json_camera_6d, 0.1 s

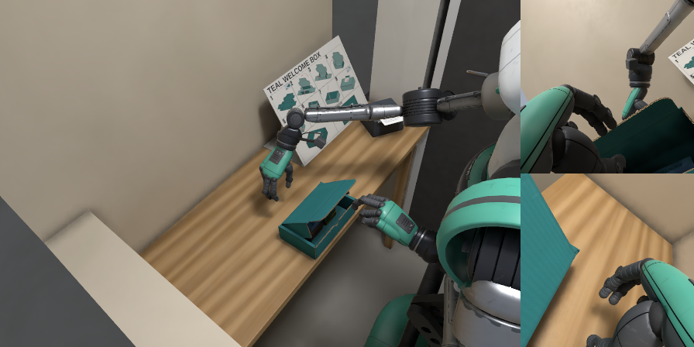R 62 50 1108, 14 71 69, -70 57 -43, 45, tips 15 17 124, 24 77 125, 6 77 126, -10 40 66, -21 39 60. L 256 97 928, -58 4 81, 51 79 33, 30, tips 15 -24 125, 24 -70 125, 7 -70 126, -10 -40 66, -21 -39 59. Base. Camera 910, -13 -70 -70
{"right": {"position": [0.062, 0.050, 1.108], "rotation": [0.701, 0.423, -0.574, -0.699, 0.569, -0.434], "gripper": 0.045, "thumb": [0.015, 0.017, 0.124], "index": [0.024, 0.077, 0.125], "middle": [0.006, 0.077, 0.126], "ring": [-0.010, 0.040, 0.066], "little": [-0.021, 0.039, 0.060]}, "left": {"position": [0.256, 0.097, 0.928], "rotation": [0.632, -0.608, 0.482, 0.515, 0.793, 0.325], "gripper": 0.030, "thumb": [0.015, -0.024, 0.125], "index": [0.024, -0.070, 0.125], "middle": [0.007, -0.070, 0.126], "ring": [-0.010, -0.040, 0.066], "little": [-0.021, -0.039, 0.059]}, "base": [0.000, 0.000, 0.000]}

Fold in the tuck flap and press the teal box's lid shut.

{"right": {"position": [0.062, 0.050, 1.108], "rotation": [0.705, 0.424, -0.569, -0.696, 0.569, -0.438], "gripper": 0.045, "thumb": [0.015, 0.017, 0.124], "index": [0.024, 0.076, 0.125], "middle": [0.006, 0.077, 0.126], "ring": [-0.010, 0.040, 0.065], "little": [-0.021, 0.039, 0.059]}, "left": {"position": [0.256, 0.097, 0.928], "rotation": [0.632, -0.608, 0.481, 0.515, 0.793, 0.326], "gripper": 0.030, "thumb": [0.015, -0.024, 0.125], "index": [0.024, -0.070, 0.125], "middle": [0.007, -0.070, 0.126], "ring": [-0.010, -0.040, 0.066], "little": [-0.022, -0.039, 0.059]}, "base": [0.000, 0.000, 0.000]}
